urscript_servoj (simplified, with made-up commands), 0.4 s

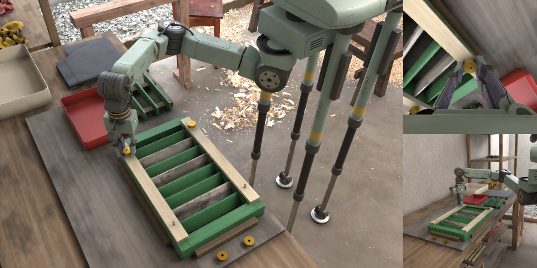R joints 55 100 -81 95 -79 98 -5, 747 -65 101, 0 0 -100, 72 -69 0, 25. Torso joints 586. Base. Camera 1007 747 981, -39 -59 -71, -83 56 0
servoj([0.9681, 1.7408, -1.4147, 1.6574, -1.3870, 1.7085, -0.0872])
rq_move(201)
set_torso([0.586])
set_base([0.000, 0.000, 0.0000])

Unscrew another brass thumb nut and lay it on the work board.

servoj([0.9661, 1.7273, -1.4051, 1.6548, -1.3989, 1.7196, -1.0636])
rq_move(254)
set_torso([0.587])
set_base([0.000, 0.000, 0.0001])
